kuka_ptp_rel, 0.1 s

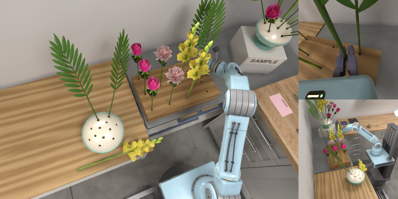R joints 18 47 -22 88 -53 -79 -100, 710 -219 969, 83 44 -33, 45 -89 -7, 6. Torso joints 451. Base. Camera 269 315 1793, 34 -20 -92, -36 -93 7

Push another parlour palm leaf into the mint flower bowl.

PTP_REL {A1 -0.03, A2 -1.49, A3 -0.46, A4 -1.36, A5 -2.27, A6 -0.10, A7 2.84}
GRIP(7.6)
